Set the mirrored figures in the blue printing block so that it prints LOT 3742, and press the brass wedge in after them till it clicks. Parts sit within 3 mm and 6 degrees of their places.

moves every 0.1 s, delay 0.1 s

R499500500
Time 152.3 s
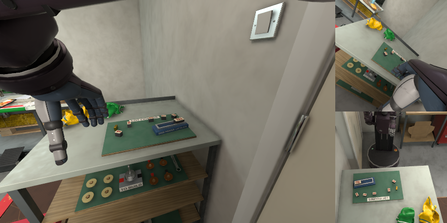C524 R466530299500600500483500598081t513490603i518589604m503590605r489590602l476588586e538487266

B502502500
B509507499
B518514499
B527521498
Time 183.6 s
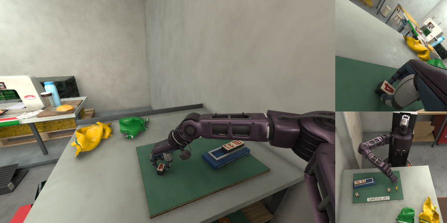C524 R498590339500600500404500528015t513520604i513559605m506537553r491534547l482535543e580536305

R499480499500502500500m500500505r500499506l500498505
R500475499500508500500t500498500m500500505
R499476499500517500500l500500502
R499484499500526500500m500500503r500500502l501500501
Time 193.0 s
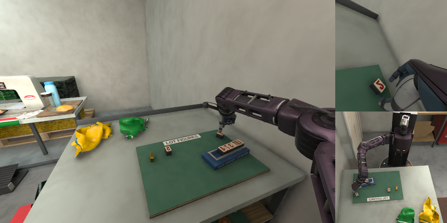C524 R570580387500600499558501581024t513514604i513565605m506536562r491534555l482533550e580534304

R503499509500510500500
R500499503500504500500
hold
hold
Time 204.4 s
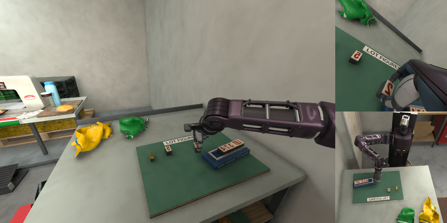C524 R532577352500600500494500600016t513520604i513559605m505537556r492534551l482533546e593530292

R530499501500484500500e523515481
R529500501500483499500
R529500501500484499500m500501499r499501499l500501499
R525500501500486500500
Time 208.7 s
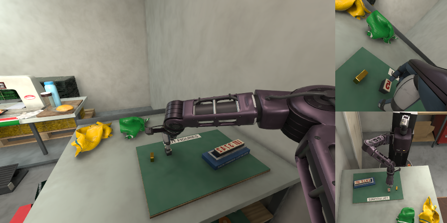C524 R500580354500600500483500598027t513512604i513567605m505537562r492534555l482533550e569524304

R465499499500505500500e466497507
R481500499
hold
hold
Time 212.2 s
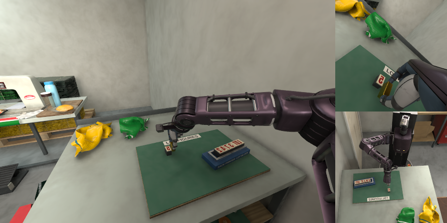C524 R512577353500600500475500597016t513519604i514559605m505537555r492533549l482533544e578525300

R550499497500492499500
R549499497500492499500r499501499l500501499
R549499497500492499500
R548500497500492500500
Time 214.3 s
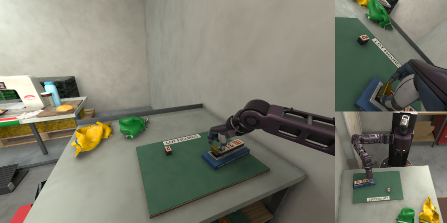C524 R550580352500600500456500590016t513519604i514559605m505538553r491536547l482535542e605541282

R500508500
R499508499
R499507499
hold
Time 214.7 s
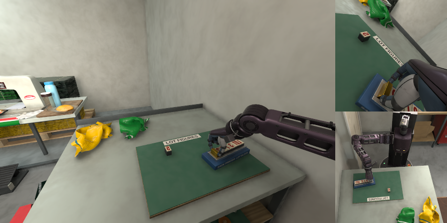C524 R550584352500600499456501590016t513519604i514558605m505538553r491536547l482535542e606543282

hold
hold
R499500499t502511498i501489498
R499500500501500500500t500504499i500496499
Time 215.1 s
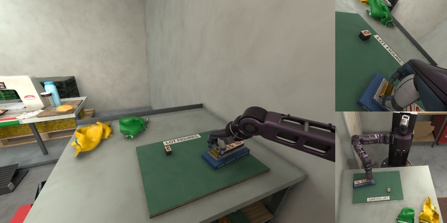C524 R550585352500600499456501590016t513519604i514558605m505538553r491536547l482535542e606543282

Rt500499500i500501500
R499499499t500497500i500503500
R499498499t500495500i500505500
R500497499t500494500i500506500m500499504r500500503l500499501
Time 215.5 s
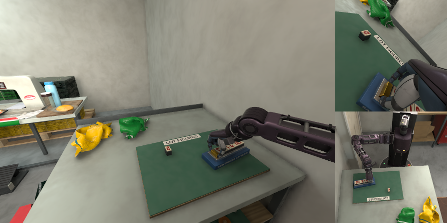C524 R550585352500600500456500590020t513516604i513561605m505538553r491536547l482535542e606543282

R500493500t500496500m500499506r500499503l500499504
R499490500m500499506r500498506
R496489505i499501500m500500505r500500504l501499505
R493492511r500500503
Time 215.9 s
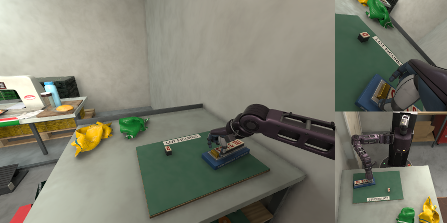C524 R550582352500600500456500590027t513512604i513566605m505536559r492534552l482534546e606543282

R491496514m500500502r500500502l500499503
R492499514e490492510
R495503508m500500501r500500501l500500501
R497506503r500500501
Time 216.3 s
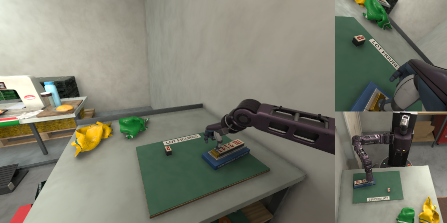C524 R547581357500600500456500590027t513512604i512566605m505536562r492534554l482532550e602540286

R499508500
R500507499
R500508499
R500510500t500501500
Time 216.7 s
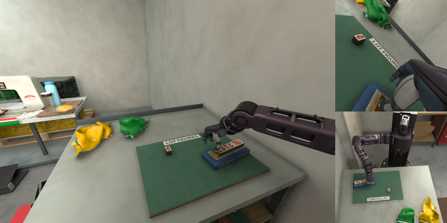C524 R547583358500600500456500590028t513511604i512566605m505536562r492534555l482533550e602540287

R500512500
R500515500
Rt501502501
hold
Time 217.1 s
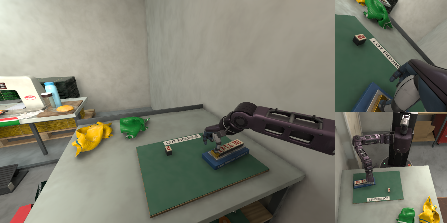C524 R547583358500600500456500590027t511511604i512566605m505536562r492534555l482533550e602540288

hold
R501518502
R501522501t503501502
hold
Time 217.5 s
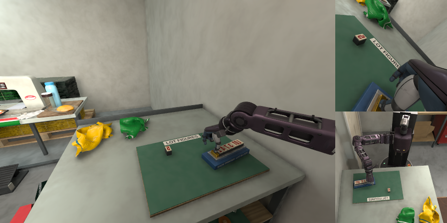C524 R547583359500600500456500590027t511512604i512566605m505536562r492534555l482533550e602540288

R502522501
Rt505501501
Rt506501501
hold
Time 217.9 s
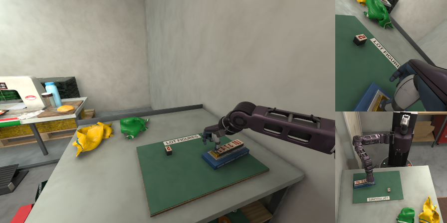C524 R547583359501600499456501590027t510512604i512566605m505536562r492534555l482533550e602540289

R503516501t507488501i500512500
R502504501t508484501i500513500
R502492501t508481500
R501481499t507480498
R499471498t500493498e500490496
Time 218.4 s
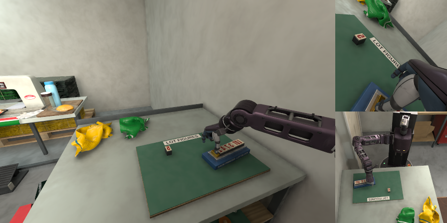C524 R547582358501600498456502590044t516501606i512578606m505536562r492534555l482533550e601539287

R498471498t495502500e498488497
R499472500t495506500e497489498
R500470500e496489499
R499469500
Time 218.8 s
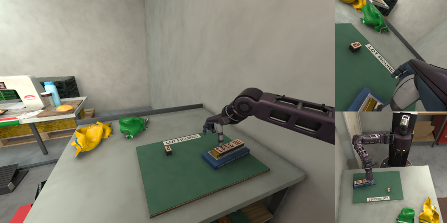C524 R547571358500600500456500590049t514496605i512579605m505536562r492534555l482533550e601536286

R498473499
R499482499
R500491499
hold
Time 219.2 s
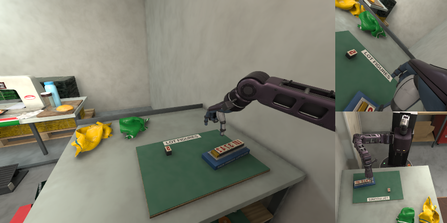C524 R547561358500600500456500590046t513499604i512579605m505536562r492534555l482533550e599532286

hold
hold
hold
hold
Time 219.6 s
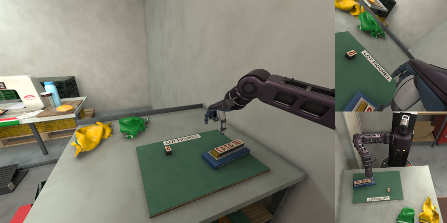C524 R547561358500600500456500590046t513499604i512579605m505536562r492534555l482533550e599532286

hold
hold
hold
hold
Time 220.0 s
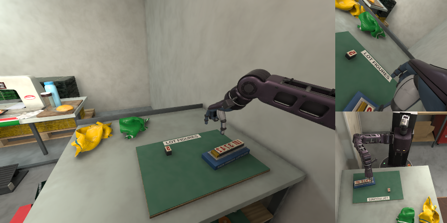C524 R547561358500600500456500590046t513499604i512579605m505536562r492534555l482533550e599532286

done
